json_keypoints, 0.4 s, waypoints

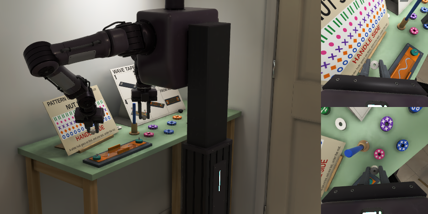R 331 -126 102, 0 0 -100, -65 -76 0, 25. L 373 137 94, 36 -46 -81, -79 -62 0, 25. Base. Camera -1129 1413 732, 64 -72 -27, -75 -66 0
{"right": {"points": [330.8, -126.1, 222.2, 345.0, -109.0, 102.1, 316.2, -142.9, 102.2]}, "left": {"points": [329.3, 192.8, 191.2, 355.2, 123.4, 94.2, 390.4, 151.0, 94.2]}, "base": [0.0, 0.0, 0.000]}

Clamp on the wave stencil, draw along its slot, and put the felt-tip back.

{"right": {"points": [329.9, -126.6, 222.5, 342.4, -111.6, 102.5, 317.2, -141.3, 102.4]}, "left": {"points": [328.4, 192.3, 191.7, 356.6, 124.6, 94.7, 387.5, 148.8, 94.7]}, "base": [-50.9, 11.8, 0.107]}
